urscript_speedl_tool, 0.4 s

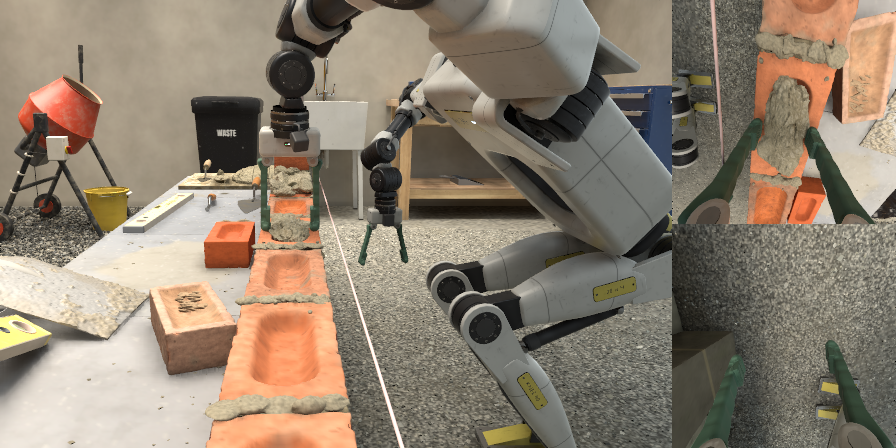R 153 482 1655, 0 100 0, 97 0 24, 124. L -77 209 954, -1 99 10, -100 0 -7, 68. Camera 878, 0 22 98, 100 -1 0

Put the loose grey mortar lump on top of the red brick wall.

speedl(in_tool([0.000, 0.000, 0.000, 0.00, 0.00, 0.00]), a=5) # right
rq_move(0) # right
speedl(in_tool([0.001, -0.001, 0.003, 0.01, 0.00, 0.00]), a=5) # left
rq_move(136) # left
